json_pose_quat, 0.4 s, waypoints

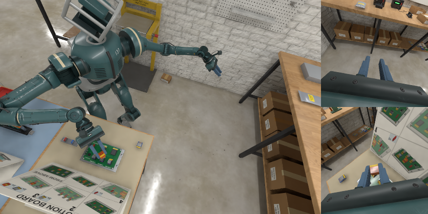R 487 -303 136, 79 -6 -60, -6 -100 1, 23. L 527 642 121, 77 33 -55, 40 -92 1, 27. Base. Camera 764 -327 888, -32 46 -83, 68 72 13
{"right": {"position": [0.487, -0.303, 0.136], "rotation": [0.019, 0.895, -0.024, 0.445], "gripper": 0.023}, "left": {"position": [0.527, 0.642, 0.121], "rotation": [0.094, -0.860, -0.183, -0.467], "gripper": 0.027}, "base": [0.000, 0.000, 0.000]}

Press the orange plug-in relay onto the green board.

{"right": {"position": [0.482, -0.298, 0.128], "rotation": [-0.045, 0.891, 0.107, 0.438], "gripper": 0.000}, "left": {"rotation": [0.099, -0.861, -0.186, -0.463]}}
